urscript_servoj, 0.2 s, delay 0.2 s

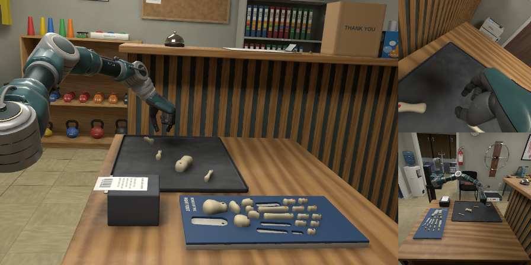R joints 111 -3 128 52 -157 -48 63, 701 -445 81, 16 2 -99, 11 -99 0, 12, tips 15 28 125, 15 66 126, 6 44 74, -10 40 66, -21 39 60. Torso joints 503. Base. Camera -593 -414 413, 96 -12 -26, -11 -99 6
servoj([1.9340, -0.0505, 2.2262, 0.9131, -2.7479, -0.8331, 1.0971])
rq_move(223)
set_thumb([0.015, 0.028, 0.125])
set_index([0.015, 0.066, 0.126])
set_middle([0.006, 0.044, 0.074])
set_ring([-0.010, 0.040, 0.066])
set_little([-0.021, 0.039, 0.060])
set_torso([0.503])
set_base([0.000, 0.000, 0.0000])

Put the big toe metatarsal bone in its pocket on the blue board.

servoj([1.8001, 0.0203, 2.1863, 0.6152, -2.4912, -0.8013, 0.7812])
set_thumb([0.015, 0.028, 0.124])
set_index([0.016, 0.065, 0.125])
set_middle([0.006, 0.044, 0.075])
set_base([0.000, 0.000, -0.0001])
